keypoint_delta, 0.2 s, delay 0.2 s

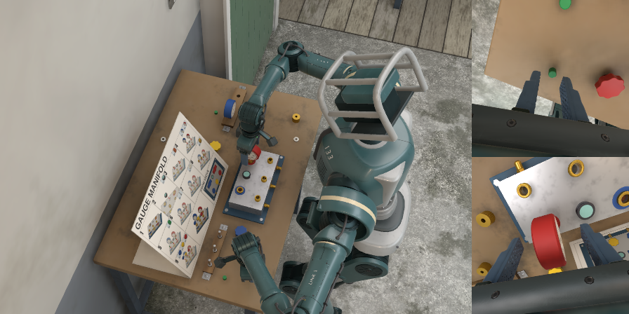R 26 1681 1083, 1 100 0, -42 0 -91, 80. L 30 1747 686, 12 99 -1, 4 0 100, 28. Base. Camera 1784, -1 85 53, 100 1 0

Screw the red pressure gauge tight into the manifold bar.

R501500500415500500581500499 L500500500 B500500500
